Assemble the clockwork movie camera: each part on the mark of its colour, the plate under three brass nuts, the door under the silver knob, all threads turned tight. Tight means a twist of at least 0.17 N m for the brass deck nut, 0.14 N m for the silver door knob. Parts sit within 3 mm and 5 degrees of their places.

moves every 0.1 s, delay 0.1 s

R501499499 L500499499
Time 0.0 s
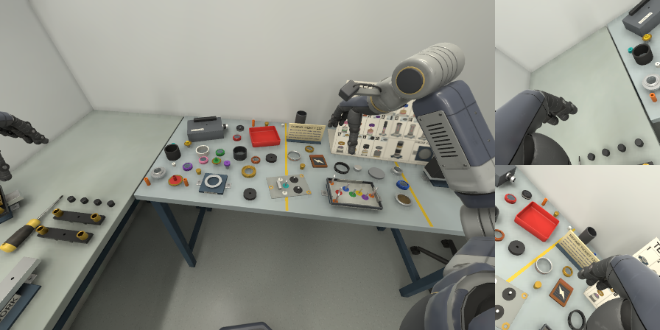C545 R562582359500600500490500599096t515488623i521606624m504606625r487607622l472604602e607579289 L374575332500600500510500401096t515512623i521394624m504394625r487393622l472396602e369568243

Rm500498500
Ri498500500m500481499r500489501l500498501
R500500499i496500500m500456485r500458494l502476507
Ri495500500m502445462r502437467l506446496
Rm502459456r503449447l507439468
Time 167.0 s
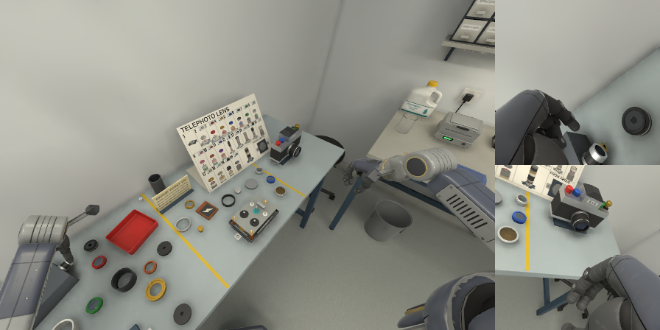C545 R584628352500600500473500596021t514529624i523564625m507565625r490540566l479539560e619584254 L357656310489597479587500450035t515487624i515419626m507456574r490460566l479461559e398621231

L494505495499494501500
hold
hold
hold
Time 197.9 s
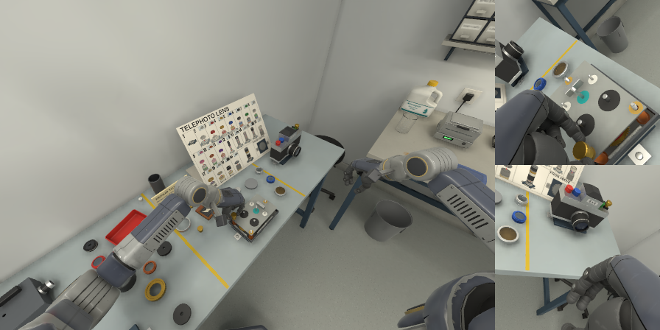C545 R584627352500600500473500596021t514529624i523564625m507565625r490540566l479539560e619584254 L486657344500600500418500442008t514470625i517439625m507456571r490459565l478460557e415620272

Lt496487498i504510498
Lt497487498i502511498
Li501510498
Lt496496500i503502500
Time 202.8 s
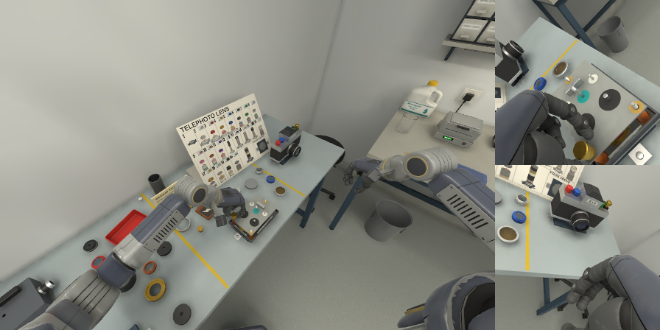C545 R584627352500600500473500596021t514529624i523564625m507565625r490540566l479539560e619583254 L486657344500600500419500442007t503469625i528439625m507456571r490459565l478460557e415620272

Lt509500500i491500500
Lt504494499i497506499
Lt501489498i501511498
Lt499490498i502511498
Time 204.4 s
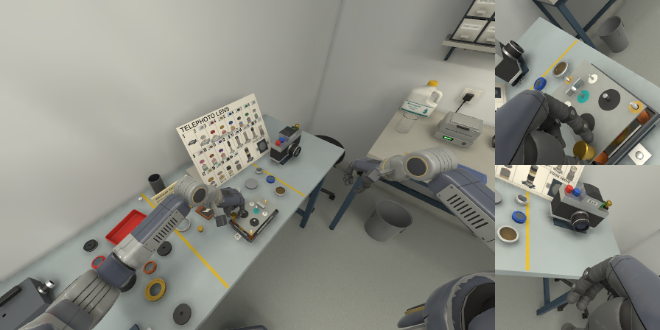C545 R584627352500600500473500596021t514529624i523564625m507565625r490540566l479539560e619583254 L486657344500600500419500442002t501466625i529443625m507456571r490459565l478460557e415620272

Lt504506500i496493500
Lt511508500i489493500
Lt514507500i486495500
Lt511502500i490499500
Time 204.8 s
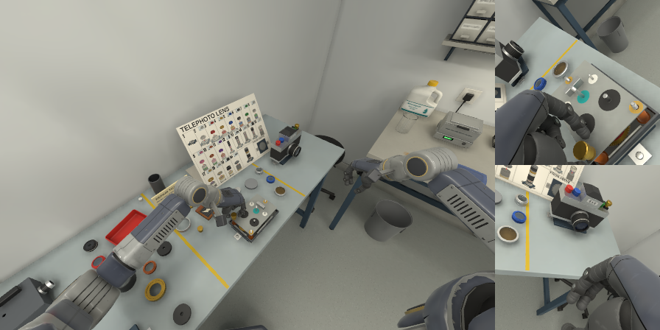C545 R584627352500600500473500596021t514529624i523564625m507565625r490540566l479539560e619583254 L486657344500600500418500442013t510473625i520435626m507456571r490459565l478460557e415620272

Lt506496499i495504499
Lt502491499i500509499
Lt501489498i501511498
Lt499491498
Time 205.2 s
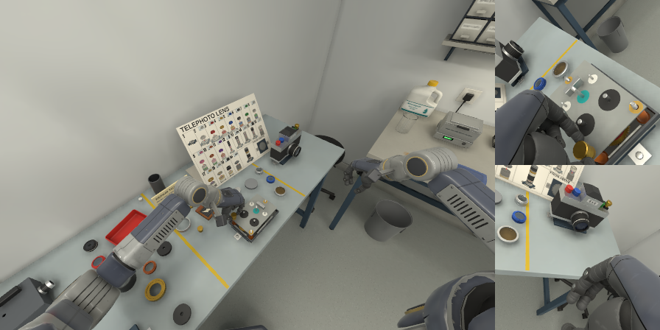C545 R584627352500600500473500596021t514529624i523564625m507565625r490540566l479539560e619583254 L486657344500600500418500442008t516470625i515438626m507456571r490459565l478460557e415620272

Lt498491498i502509497
Lt497491498i503509497
Lt496490498i504509497
Lt496489498i505510497
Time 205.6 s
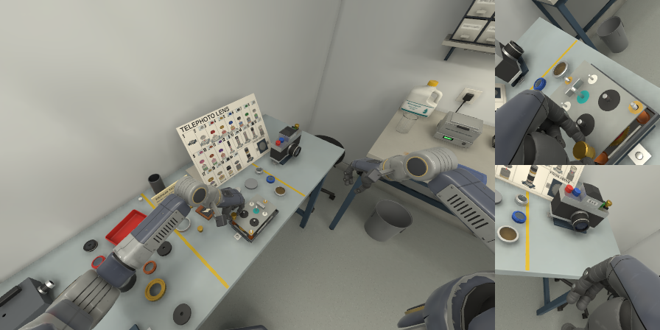C545 R584627352500600500473500596021t514529624i523564625m507565625r490540566l479539560e619583254 L486657344500600500419500442008t513470625i518439625m507456571r490459565l478460557e415620272

Lt496488498
Lt496487499i503511498
Li502511498
Lt499487498
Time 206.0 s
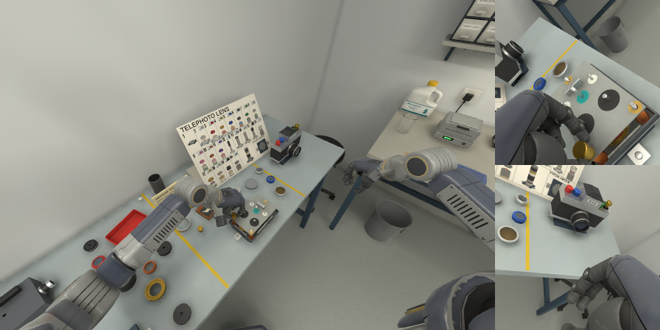C545 R584627352500600500473500596021t514529624i523564625m507565625r490540566l479539560e619584254 L486657344500600500419500442004t506467626i525443626m507456571r490459565l478460557e415621272

Lt496497499i503501500
Lt495500499i505498500
Lt496501500i504497500
Lt501504500i499495500
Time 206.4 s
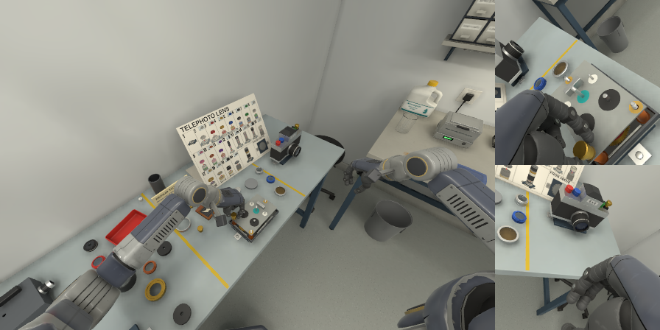C545 R584627352500600500473500596021t514529624i523564625m507565625r490540566l479539560e619584254 L486657344500600500419500442003t501467625i530442626m507456571r490459565l478460557e415620272

Lt508507500i492493500
Lt514507500i487493500
Lt513505500i488495500
Lt508499499i493501499
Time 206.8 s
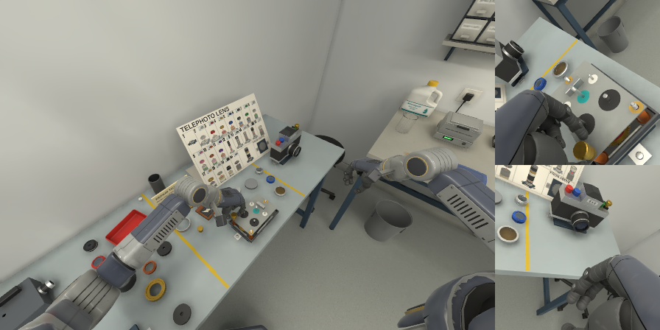C545 R584627352500600500473500596021t514529624i523564625m507565625r490540566l479539560e619583254 L486657344500600500419500442014t513473625i518434626m507456571r490459565l478460557e415620272

Lt503493499i498507499
Lt501489498i501512498
Lt499490498i502511498
Lt498491498
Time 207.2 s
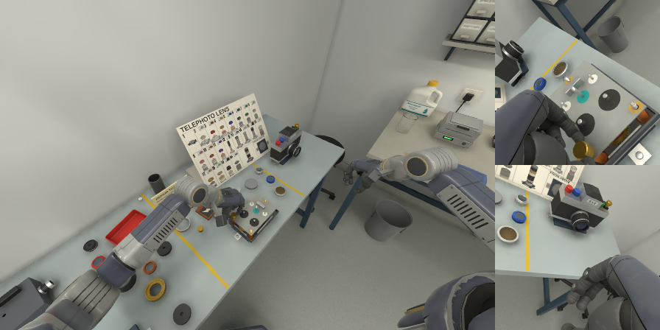C545 R584627352500600500473500596021t514529624i523564625m507565625r490540566l479539560e619583254 L486657344500600500418500442008t516470625i516439626m507456571r490459565l478460557e415620272

Lt497491498
Lt497490498i503509497
Lt496489498i504510497
Lt496488498i505510497
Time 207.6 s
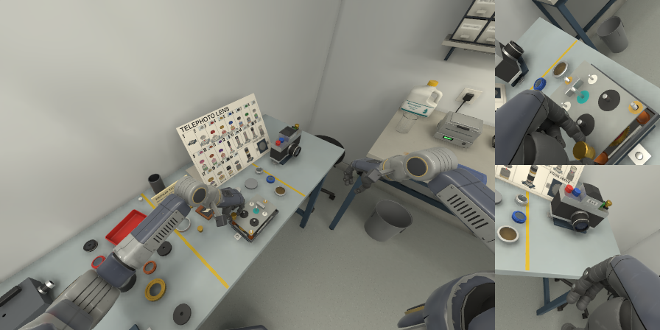C545 R584627352500600500473500596021t514529624i523564625m507565625r490540566l479539560e619583254 L486657344500600500419500442008t512470625i519439626m507456571r490459565l478460557e415620272

Lt496487498i504511497
Lt498487498i503511497
Li501511497
Lt497497500i503502500
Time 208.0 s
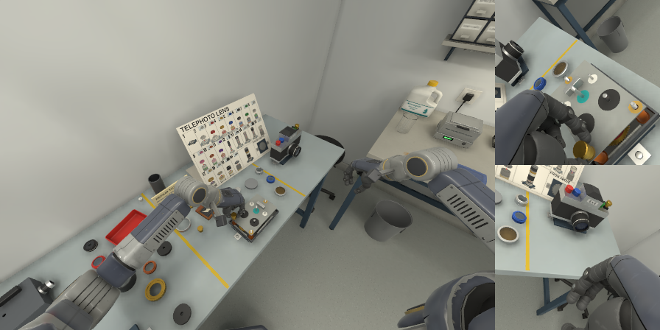C545 R584627352500600500473500596021t514529624i523564625m507565625r490540566l479539560e619583254 L486657344499600500419500442002t505466625i526443625m507456571r490459565l478460557e415620272

Lt496499500i504499500
Lt495501500i504498500
Lt499503500i501496500
Lt506506500i495493500
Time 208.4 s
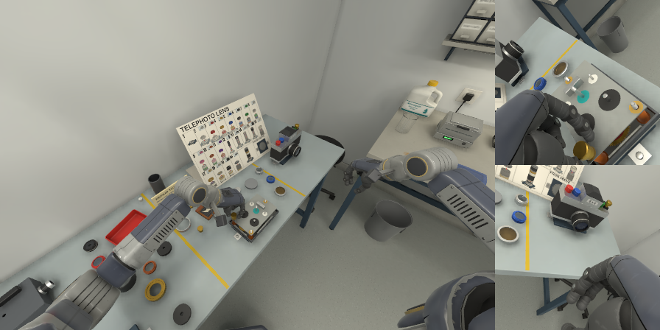C545 R584627352500600500473500596021t514529624i523564625m507565625r490540566l479539560e619583254 L486657344500600500419500442003t500467625i530442625m507456571r490459565l478460557e415620272

Lt512507500i488493500
Lt514506499i486495500
Lt510502499i491499500
Lt506496499i497505499
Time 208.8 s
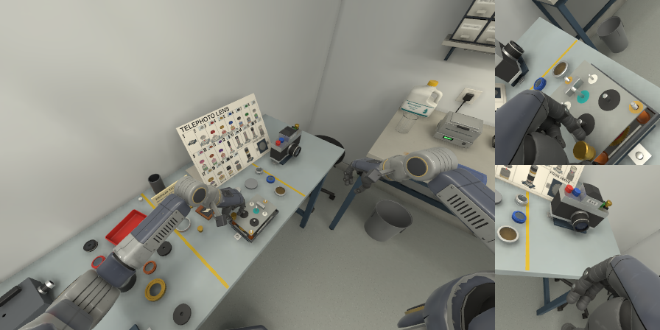C545 R584627352500600500473500596021t514529624i523564625m507565625r490540566l479539560e619583254 L486657344500600500418500442013t513473625i517434626m507456571r490459565l478460557e415620272

Lt502490499i501510499
Lt500489498i501511498
Lt498491498i501509498
Li502509497
Lt497491498i503509497
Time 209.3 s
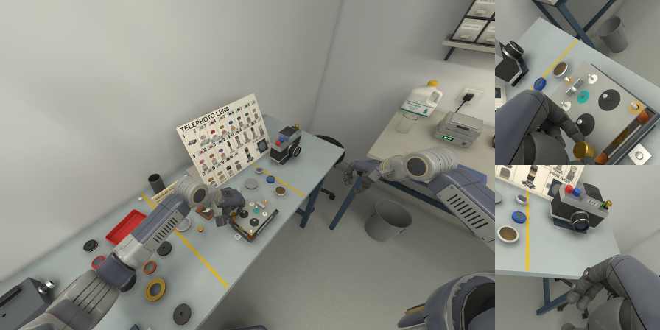C545 R584627352500600500473500596021t514529624i523564625m507565625r490540566l479539560e619583254 L486657344500600500418500442008t516470625i515439626m507456571r490459565l478460557e415620272

Lt496490498i504509497
L499500499t495489498i504510497
Lt495488498i504510497
Lt497487498i504511497
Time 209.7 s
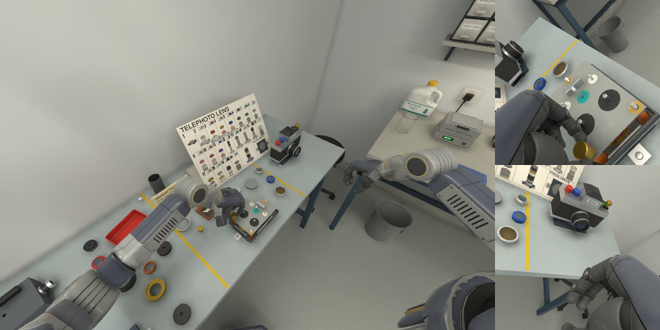C545 R584627352500600500473500596021t514529624i523564625m507565625r490540566l479539560e619583254 L486657344500600500419500442007t512470625i520440625m507456571r490459565l478460557e415621272

Lt498487499i502511498
hold
Lt496498499i503500500
Lt495500499i505497500
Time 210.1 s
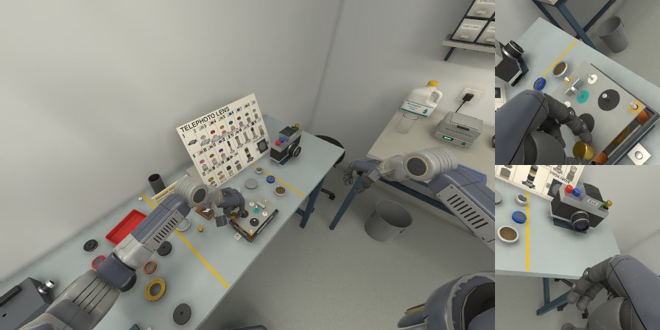C545 R584627352500600500473500596021t514529624i523564625m507565625r490540566l479539560e619584254 L486657344500600500419500442002t505466626i526444626m507456571r490459565l478460557e415621272

Lt496502499i504496500
Lt502505500i498494500
Lt510507500i491493500
Lt514507500i486494500
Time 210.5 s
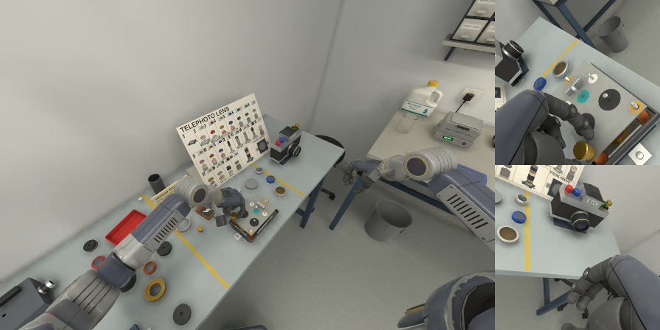C545 R584628352500600500473500596021t514529624i523564625m507565625r490540566l479539560e619583254 L486657344500600500419500442007t502469625i528439626m507456571r490459565l478460557e415620272

Lt512503500i489498500
Lt507498499i494503499
Lt503492499i499508499
Lt501489498i501511498
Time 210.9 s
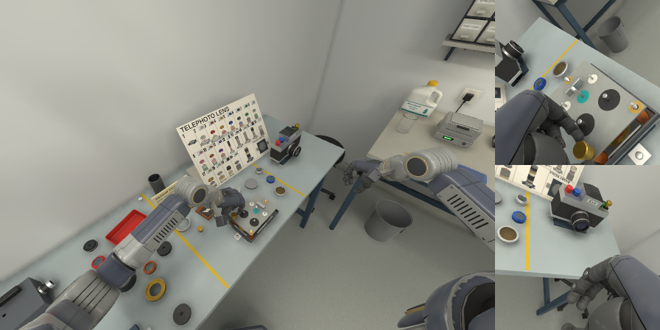C545 R584627352500600500473500596021t514529624i523564625m507565625r490540566l479539560e619583254 L486657344500600500418500442011t516472624i515436625m507456571r490459565l478460557e415621272

Lt499490498i502510498
Lt498491499
Lt497491498
Lt496490498i503509497
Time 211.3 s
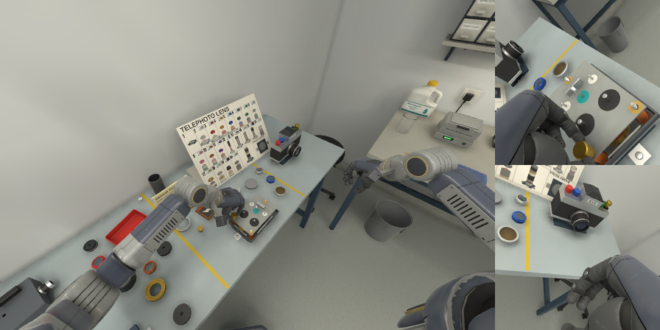C545 R584627352500600500473500596021t514529624i523564625m507565625r490540566l479539560e619584254 L486657344500600500419500442008t515470625i516439626m507456571r490459565l478460557e415621272

Lt496489498i505510498
Lt495488498i505510497
Lt496487498i504511497
Li502511497
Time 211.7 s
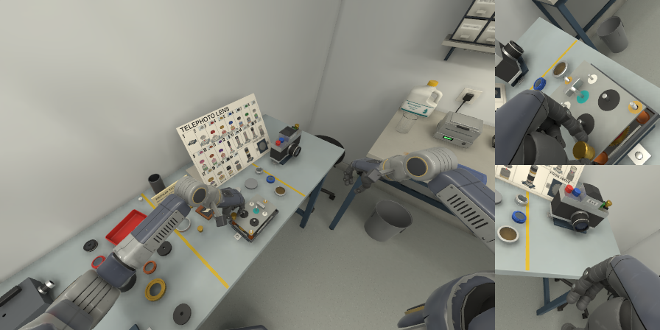C545 R584627352500600500473500596021t514529624i523564625m507565625r490540566l479539560e619584254 L486657344500600500419500442006t510469625i521440626m507456571r490459565l478460557e415621272

Lt500487498
Lt496497500i503501500
Lt494499500i504498500
Lt495501499i504497500
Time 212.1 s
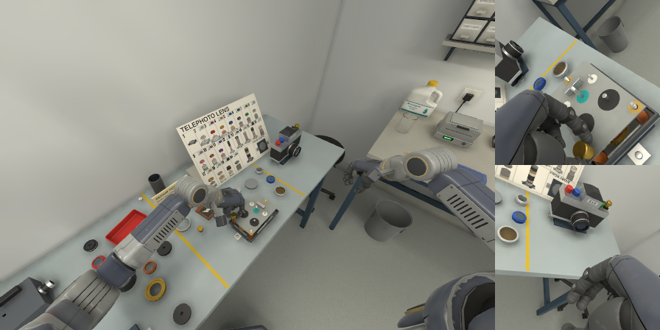C545 R584627352500600500473500596021t514529624i523564625m507565625r490540566l479539560e619584254 L486657344500600500419500442002t503466625i527443626m507456571r490459565l478460557e415621272

Lt500503499i500495500
Lt507507500i494493500
Lt513508500i488493500
Lt514506500i487496500
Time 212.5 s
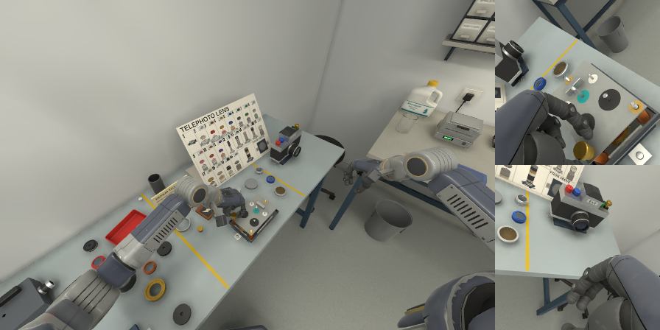C545 R584627352500600500473500596021t514529624i523564625m507565625r490540566l479539560e619583254 L486657344500600500419500442009t505470625i525437625m507456571r490459565l478460557e415621272

Lt510500500i492501500
Lt505494499i498507499
Lt501489498i501511498
Lt498490498i501511498
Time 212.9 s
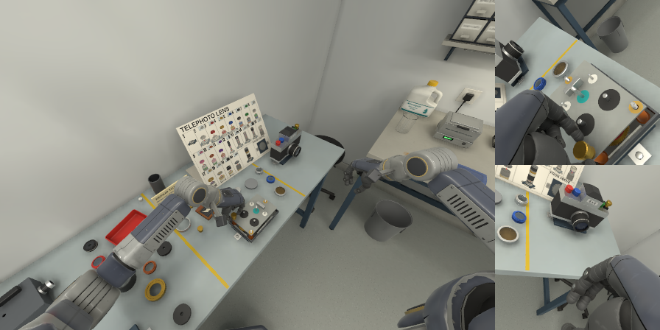C545 R584627352500600500473500596021t514529624i523564625m507565625r490540566l479539560e619583254 L486657344500600500418500442010t517471625i516438625m507456571r490459565l478460557e415621272

Lt498491498
Lt497491498i502509498
Lt497490498i504509497
Lt496489498
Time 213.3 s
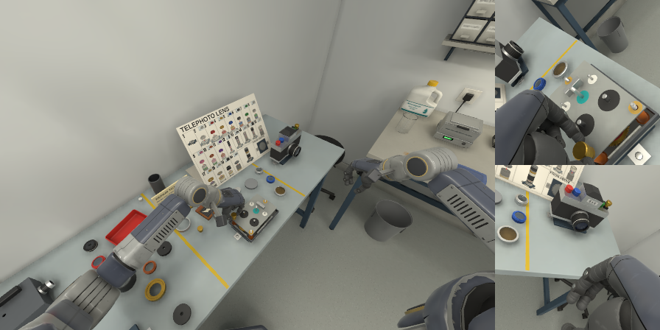C545 R584627352500600500473500596021t514529624i523564625m507565625r490540566l479539560e619584254 L486657344500600500418500442008t515470625i517439626m507456571r490459565l478460557e415621272

Lt495488498i504510497
Lt496488498i504510497
Lt496487498i503511497
Lt498487498i502511497
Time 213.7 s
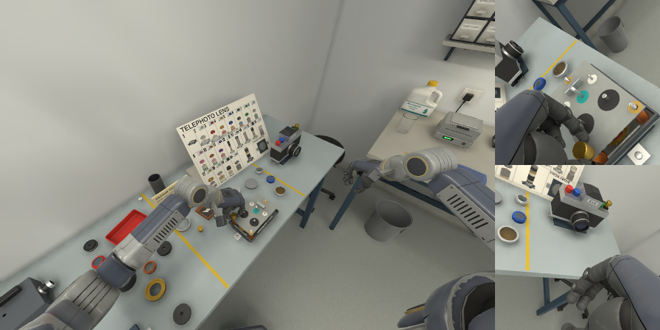C545 R584627352500600500473500596021t514529624i523564625m507565625r490540566l479539560e619584254 L486657344500600500419500442005t509469625i523441625m507456571r490459565l478460557e415621272

Lt495496499i503502500
Lt495498499i504500500
Lt495500499i505498500
Lt498502500i502497500
